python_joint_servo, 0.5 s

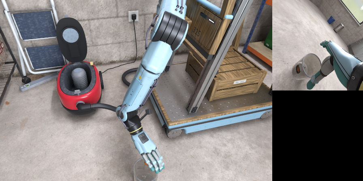R joints -68 84 -22 94 -55 -64 12, 545 455 194, -1 21 -98, -43 88 20, 96, tips 15 -32 111, 21 125 111, 4 125 113, -13 126 109, -29 121 89. Torso joints 260. Camera 710 889 989, -18 -74 -65, -97 24 0
arm.servo_j([-1.187, 1.473, -0.382, 1.648, -0.963, -1.123, 0.213])
arm.gripper.move(0.096)
arm.move_thumb(0.015, -0.032, 0.111)
arm.move_index(0.021, 0.125, 0.111)
arm.move_middle(0.004, 0.125, 0.113)
arm.move_ring(-0.013, 0.126, 0.109)
arm.move_little(-0.029, 0.121, 0.089)
torso.move(0.260)

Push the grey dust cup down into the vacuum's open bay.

arm.servo_j([-1.218, 1.517, -0.424, 1.583, -0.931, -1.148, 0.064])
arm.move_index(0.021, 0.125, 0.112)
arm.move_middle(0.004, 0.125, 0.112)
arm.move_little(-0.029, 0.122, 0.088)
